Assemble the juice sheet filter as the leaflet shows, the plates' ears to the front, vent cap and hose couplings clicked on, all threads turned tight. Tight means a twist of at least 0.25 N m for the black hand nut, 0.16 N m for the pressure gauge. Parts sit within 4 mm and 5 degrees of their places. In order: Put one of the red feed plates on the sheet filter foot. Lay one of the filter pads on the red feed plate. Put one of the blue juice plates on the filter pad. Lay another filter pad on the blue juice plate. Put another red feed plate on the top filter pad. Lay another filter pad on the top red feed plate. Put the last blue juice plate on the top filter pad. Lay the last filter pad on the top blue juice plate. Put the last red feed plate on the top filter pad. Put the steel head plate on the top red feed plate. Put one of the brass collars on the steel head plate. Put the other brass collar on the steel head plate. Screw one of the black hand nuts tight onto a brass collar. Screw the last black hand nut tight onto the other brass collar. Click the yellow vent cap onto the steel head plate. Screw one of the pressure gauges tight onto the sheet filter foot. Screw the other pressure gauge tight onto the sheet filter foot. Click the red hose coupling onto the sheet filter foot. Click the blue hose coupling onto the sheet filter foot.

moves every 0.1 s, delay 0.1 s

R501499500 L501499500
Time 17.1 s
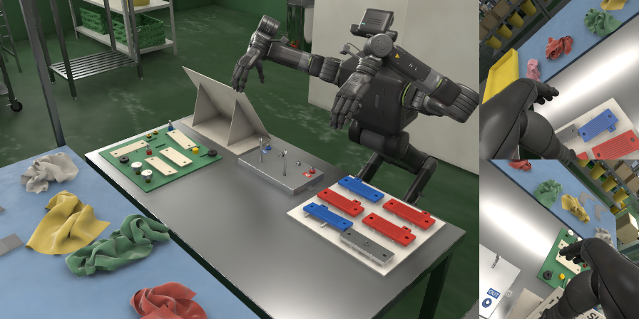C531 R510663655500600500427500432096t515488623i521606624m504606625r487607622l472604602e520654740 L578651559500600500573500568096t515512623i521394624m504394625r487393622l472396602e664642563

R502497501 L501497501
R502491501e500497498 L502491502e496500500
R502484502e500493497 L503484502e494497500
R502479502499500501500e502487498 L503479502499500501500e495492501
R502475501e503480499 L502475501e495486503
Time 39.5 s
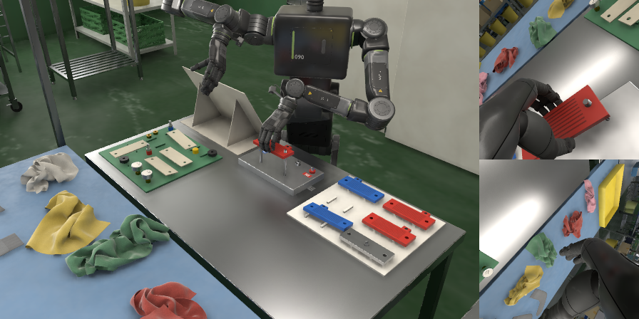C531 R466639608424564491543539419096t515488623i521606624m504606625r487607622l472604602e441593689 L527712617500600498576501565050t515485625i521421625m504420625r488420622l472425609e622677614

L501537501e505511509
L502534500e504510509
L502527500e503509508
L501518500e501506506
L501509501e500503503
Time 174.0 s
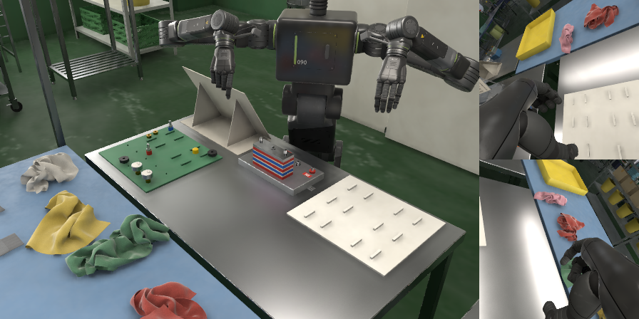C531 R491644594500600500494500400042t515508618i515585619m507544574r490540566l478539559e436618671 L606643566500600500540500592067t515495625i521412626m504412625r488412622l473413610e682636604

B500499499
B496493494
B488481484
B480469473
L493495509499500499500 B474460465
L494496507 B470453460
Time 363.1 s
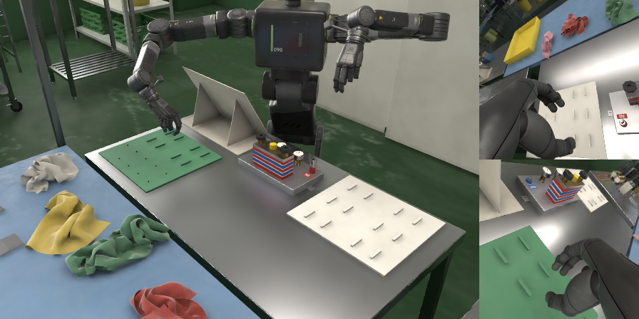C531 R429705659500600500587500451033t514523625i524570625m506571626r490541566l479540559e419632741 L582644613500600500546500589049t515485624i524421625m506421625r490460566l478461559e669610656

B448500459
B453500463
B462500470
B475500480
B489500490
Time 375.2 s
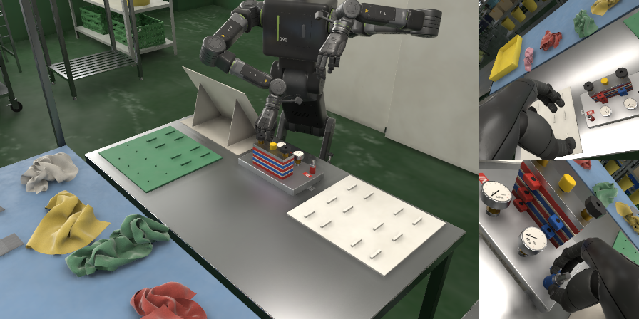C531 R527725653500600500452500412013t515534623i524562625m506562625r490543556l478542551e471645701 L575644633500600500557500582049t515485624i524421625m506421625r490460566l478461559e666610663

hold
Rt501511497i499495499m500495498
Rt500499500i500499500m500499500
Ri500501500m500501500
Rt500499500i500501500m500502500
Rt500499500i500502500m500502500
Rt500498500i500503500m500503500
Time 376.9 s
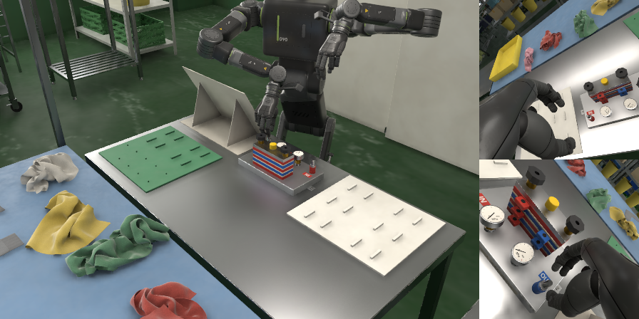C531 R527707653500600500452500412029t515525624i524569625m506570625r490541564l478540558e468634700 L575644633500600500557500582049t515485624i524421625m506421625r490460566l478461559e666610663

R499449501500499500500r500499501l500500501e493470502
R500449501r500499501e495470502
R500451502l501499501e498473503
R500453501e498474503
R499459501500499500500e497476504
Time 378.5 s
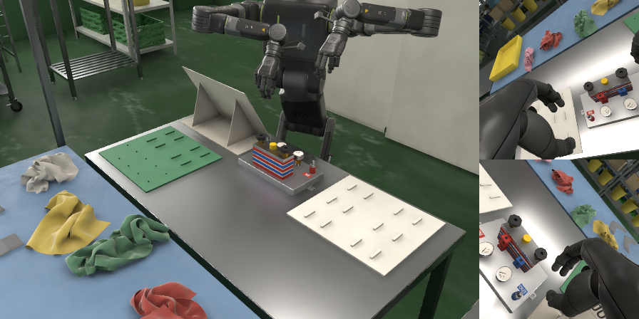C531 R527671653500600500454500411029t515525624i524569625m506570625r490540566l479539560e464613703 L575644633500600500557500582049t515485624i524421625m506421625r490460566l478461559e666610663

hold
hold
hold
hold
hold
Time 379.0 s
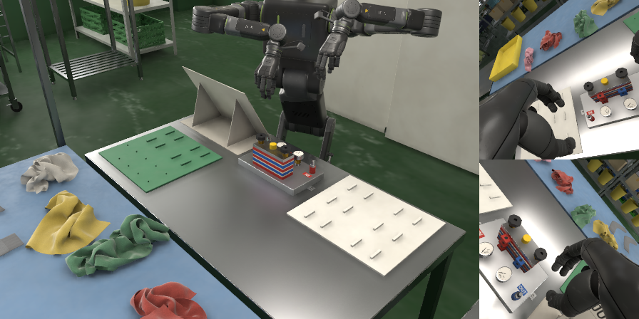C531 R527672652500600500454500411029t515525624i524569625m506570625r490540566l479539560e464613703 L575644633500600500557500582049t515485624i524421625m506421625r490460566l478461559e666610663

done
